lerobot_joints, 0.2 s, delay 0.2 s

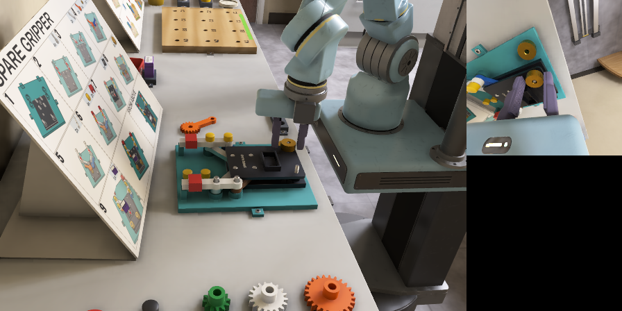R joints -31 24 24 111 -27 56 -33, 356 343 902, -1 0 -100, -98 20 1, 32. Torso joints 416. Camera 583 1030 1337, -14 -82 -55, -99 12 7
{"j1.pos": -30.8, "j2.pos": 24.1, "j3.pos": 23.5, "j4.pos": 110.5, "j5.pos": -27.2, "j6.pos": 56.2, "j7.pos": -32.6, "grip.pos": 44, "t1.pos": 416.0}

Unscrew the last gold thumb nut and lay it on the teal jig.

{"j1.pos": -40.0, "j2.pos": 24.4, "j3.pos": 11.8, "j4.pos": 108.1, "j5.pos": -20.9, "j6.pos": 56.1, "j7.pos": 10.9, "grip.pos": 44, "t1.pos": 416.0}
